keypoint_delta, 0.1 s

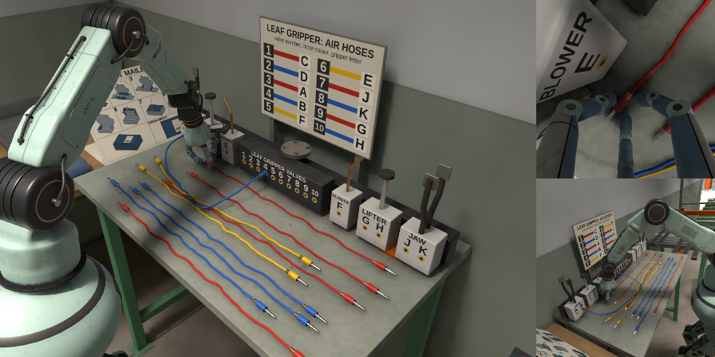R -197 724 1228, 18 97 17, -59 25 -77, 30, tips 0 -23 146, 20 12 147, -20 12 147. Base. Camera 752, 0 54 84, 100 0 0

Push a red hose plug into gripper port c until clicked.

R499510501496502492504498503t500501500i499499500m501499500
